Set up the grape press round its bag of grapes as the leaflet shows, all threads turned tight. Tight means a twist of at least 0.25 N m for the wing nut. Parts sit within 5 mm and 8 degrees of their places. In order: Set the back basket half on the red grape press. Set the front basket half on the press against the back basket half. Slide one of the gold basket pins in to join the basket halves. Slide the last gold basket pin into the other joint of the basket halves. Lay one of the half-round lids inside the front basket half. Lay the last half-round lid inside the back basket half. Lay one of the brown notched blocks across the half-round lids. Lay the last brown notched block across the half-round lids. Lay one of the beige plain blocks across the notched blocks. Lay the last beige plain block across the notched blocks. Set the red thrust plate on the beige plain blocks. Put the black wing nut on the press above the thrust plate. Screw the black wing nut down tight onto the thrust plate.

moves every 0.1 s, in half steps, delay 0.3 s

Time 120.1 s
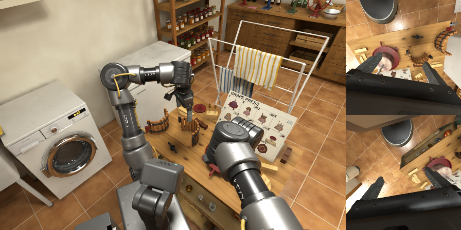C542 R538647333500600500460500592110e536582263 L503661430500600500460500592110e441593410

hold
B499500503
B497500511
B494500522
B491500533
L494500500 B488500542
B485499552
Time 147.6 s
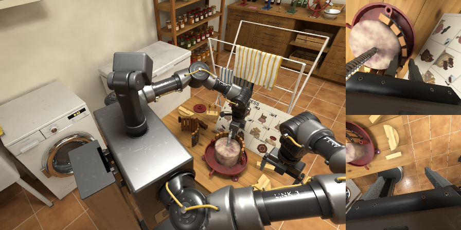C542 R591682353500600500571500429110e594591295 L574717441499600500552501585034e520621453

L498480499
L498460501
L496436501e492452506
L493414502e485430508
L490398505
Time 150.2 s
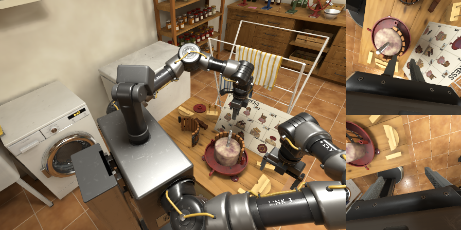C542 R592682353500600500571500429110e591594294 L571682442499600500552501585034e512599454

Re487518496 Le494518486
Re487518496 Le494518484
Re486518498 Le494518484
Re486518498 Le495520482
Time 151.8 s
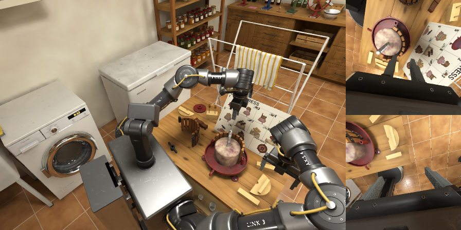C542 R591682353500600500571500429110e580610292 L571682442499600500552501586034e508615439

hold
hold
L489510509500506500500
L478520518500512500500e469490541
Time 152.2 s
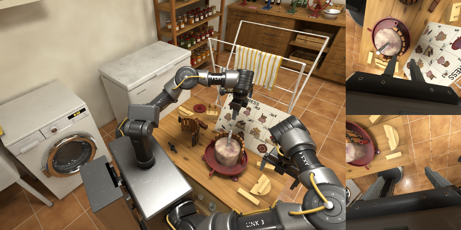C542 R591682353500600500571500429110e579610292 L571682442499600500552501585034e508616437

L459538534500520500500e452484563
L443552545500526500500e444490583
L427564555500534500500e436504602
L419572561498538499500e434520608
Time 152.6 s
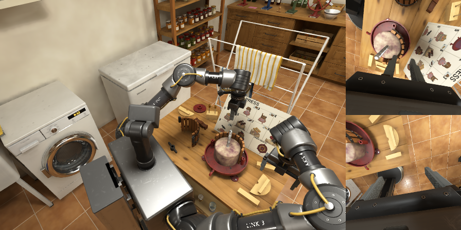C542 R591682352500600500571500429110e579611292 L568685445499600500557501582034e506615442

L418576563498540499500
L416578565501542498500
L416578565500542500500
L416574563500540500500e436548581
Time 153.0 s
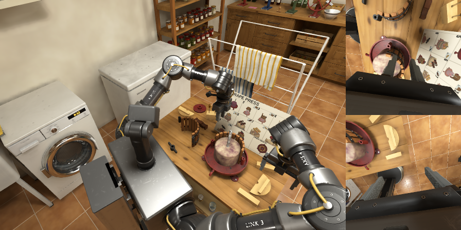C542 R591682353500600500571500429110e579611292 L552699457499600500576501565034e493615462

L424568559500536500500
L434560551500530500500
R499500502 L454542536500522500500
L471526520500514500500e474522524
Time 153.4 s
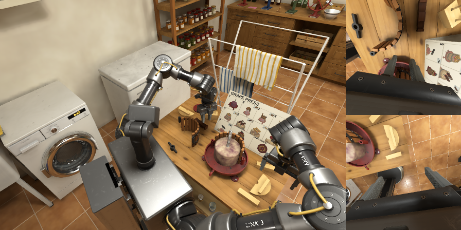C542 R591682353500600500571500429110e579611292 L535715470500600500592500540034e479623480

R501500498 L486512511e488516513
L494506505502502501500e496508505
hold
L498500499
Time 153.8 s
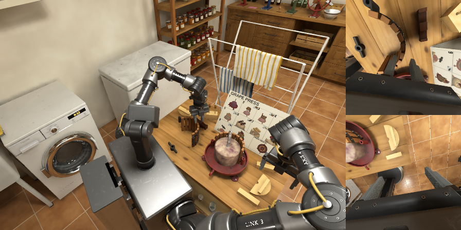C542 R591682353500600500571500429110e579611292 L526723477500600500597500526034e470630488

hold
hold
hold
L501504498
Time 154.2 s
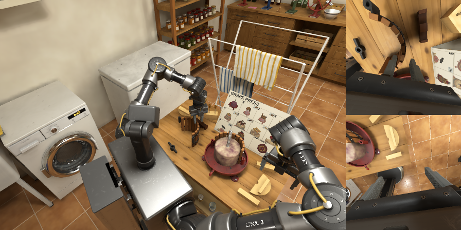C542 R591682353500600500571500429110e579611292 L526724477500600501597500526034e470631489

L499508498498502499500
L497512497
L496512499
L498512499
L500510500
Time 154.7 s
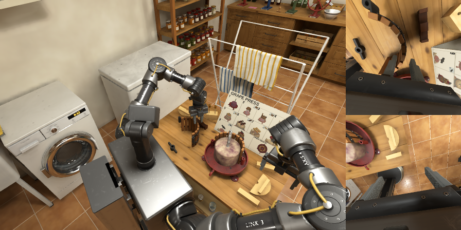C542 R591682353500600500571500429110e579611292 L525725477500600500597500525034e470631489

L500510500
L500512500
L500512500
L500512500
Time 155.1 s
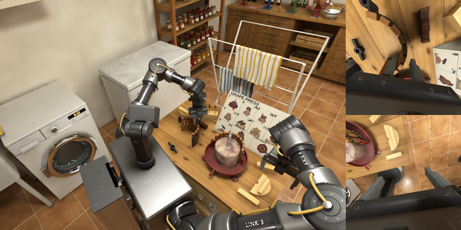C542 R591682353500600500571500429110e579611292 L525727477500600500597500525034e470633490

L501508498
hold
hold
hold
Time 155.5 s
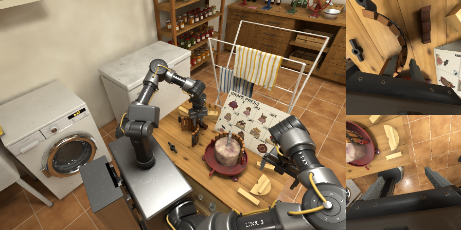C542 R591682353500600500571500429110e579611292 L525730477500600500597500525034e470635491

L500500500500500500466
hold
hold
hold
hold
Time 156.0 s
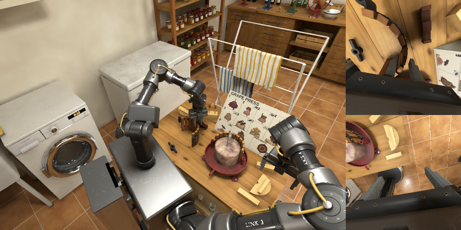C542 R591682353500600500571500429110e579611292 L525730477500600500597500525016e471635491

hold
L500492500
L500476500
L500448500
L499420498499502502500
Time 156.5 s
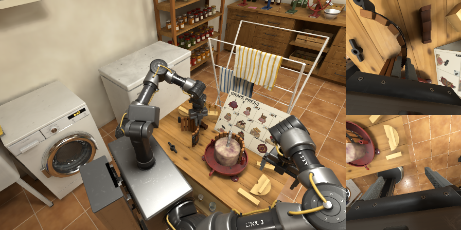C542 R591682353500600500571500429110e579611292 L525730477500600500597500525011e470635491

L499398496499504502500e483440474
L503384490502508501500e483430466
L505374485502516501500e485426458
L506374479500524500500e489428453
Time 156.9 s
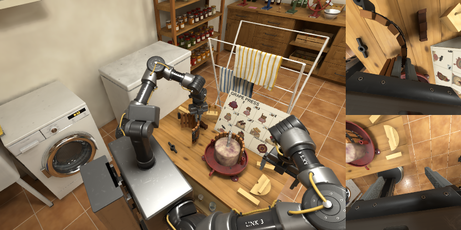C542 R591682353500600500571500429110e579611292 L525715477500600499597500524011e467627488

L510380467500536500500e494420438
L513384456500552500500e498414422
L515400442502566501500e505426422
L516424432502576501500e510446432
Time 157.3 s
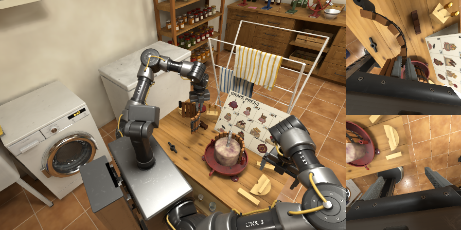C542 R591682353500600500571500429110e579611292 L526692473500600499599500511011e465615481

L520448427500582500500e514460439
L522456427500584500500e519468445
L521458429500584500500
L520460427500584500500
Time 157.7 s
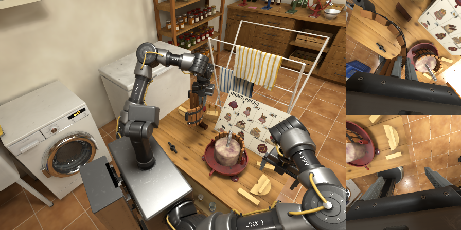C542 R591682353500600500571500429110e579611292 L530674461500600500592500461011e465600466

L519460424500584500500
L519458424502584501500
L520458427502584501500
L520460427500584500500
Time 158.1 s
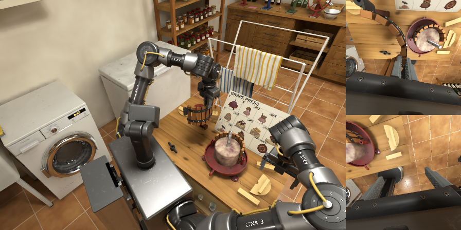C542 R591682353500600500571500429110e579611292 L534666445500600499552500414011e469594455

L522460427500584500500e518486441
L520464427500584500500e518488439
L519486430500582500500
L518518434500576500500
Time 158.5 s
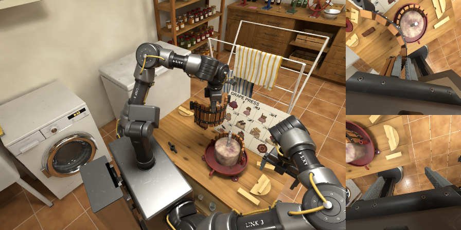C542 R591682353500600500571500429110e579611292 L539656428500600500484500401011e472588437

L514556446500564500500
L510594459500548500500
L507614475501532498500
L505624485498522499500
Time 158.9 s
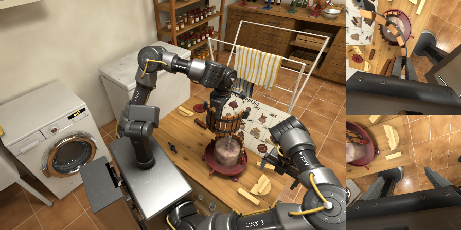C542 R591682353500600500571500429110e579611292 L543660413499600500434499425011e477588431

L501616490498512499500
L497604495
L497584495501502498500e537534515
L499556498e523522507
